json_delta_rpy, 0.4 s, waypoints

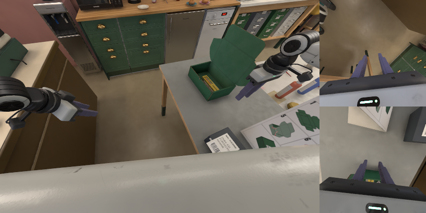R 441 -459 122, 2 -1 -100, -25 97 -1, 43. L 417 289 130, 38 -10 -92, 61 77 17, 44. Base. Head -5 57. Camera 140 -6 548, 54 -5 -84, -9 -100 0

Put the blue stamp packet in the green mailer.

{"right": {"position": {"x": -22.3, "y": -100.7, "z": 4.0}, "rotation": {"roll": 0.1, "pitch": 0.6, "yaw": -1.7}}, "left": {"rotation": {"roll": 0.1, "pitch": 0.0, "yaw": 0.0}}}
